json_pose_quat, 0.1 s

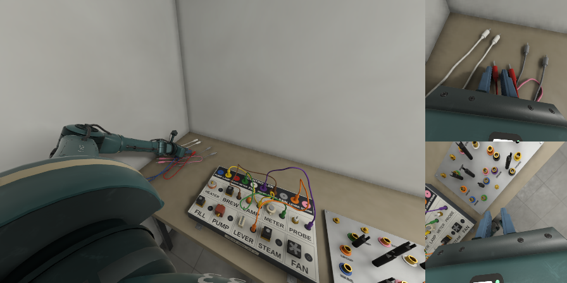R 350 -229 187, 24 -10 -97, -40 -92 -1, 22. L 512 600 17, 81 6 -58, 7 -100 0, 21. Base. Head 40 34. Camera 97 57 537, 63 53 -56, 64 -76 0
{"right": {"position": [0.350, -0.229, 0.187], "rotation": [0.024, 0.971, -0.202, 0.129], "gripper": 0.022}, "left": {"position": [0.512, 0.600, 0.017], "rotation": [0.017, -0.890, -0.030, -0.455], "gripper": 0.021}, "base": [0.000, 0.000, 0.000], "head": [0.700, 0.600]}

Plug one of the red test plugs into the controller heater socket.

{"right": {"position": [0.350, -0.229, 0.186]}, "left": {"position": [0.511, 0.600, 0.016], "gripper": 0.000}}
